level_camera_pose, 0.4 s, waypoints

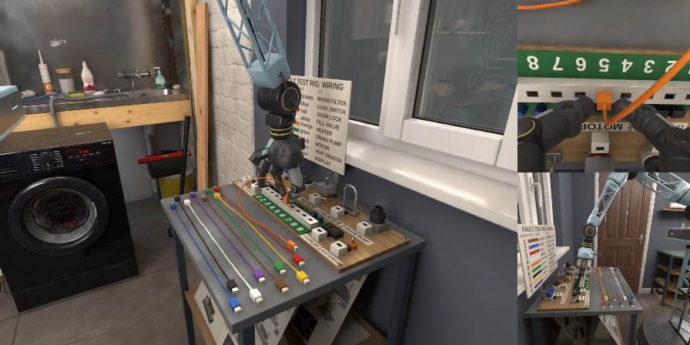R 73 381 815, 10 99 11, -47 -5 88, 20, tips 0 -22 175, 30 105 172, 0 21 178, -30 105 172. Base. Camera 447, -1 36 93, 100 2 0
R518595454510599511453495588020t500500500i500500500m500500500r500500500 B500500500

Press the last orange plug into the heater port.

R517576452510599511453495588023t500499501i500519486r500519486 B500500501
